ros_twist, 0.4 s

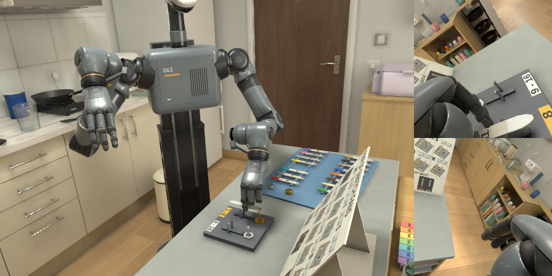R 480 -301 325, 0 1 -100, 100 0 0, 96, tips 17 -13 122, 29 106 123, 6 107 125, -18 107 121. L 553 65 65, 1 -4 -100, -84 55 -3, 4, tips 16 -31 124, 25 -58 125, 6 -44 70, -13 -40 62. Base. Camera 1334 -260 596, -91 24 -34, 28 96 -7

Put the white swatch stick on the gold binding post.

right_twist: {linear: {x: 0.000, y: 0.000, z: 0.000}, angular: {x: 0.00, y: 0.00, z: 0.00}}
right_gripper: {position: 0.096}
right_thumb: {thumb_x: 0.000, thumb_y: 0.000, thumb_z: 0.000}
right_index: {index_x: 0.000, index_y: 0.000, index_z: 0.000}
right_middle: {middle_x: 0.000, middle_y: 0.000, middle_z: 0.000}
right_ring: {ring_x: 0.000, ring_y: 0.000, ring_z: 0.000}
left_twist: {linear: {x: 0.003, y: -0.007, z: -0.018}, angular: {x: 0.02, y: 0.01, z: 0.00}}
left_gripper: {position: 0.000}
left_thumb: {thumb_x: 0.000, thumb_y: 0.000, thumb_z: 0.000}
left_index: {index_x: 0.000, index_y: 0.000, index_z: 0.000}
left_middle: {middle_x: 0.000, middle_y: 0.000, middle_z: 0.000}
left_ring: {ring_x: 0.000, ring_y: 0.000, ring_z: 0.000}
cmd_vel: {linear: {x: 0.000, y: 0.000}, angular: {z: 0.000}}
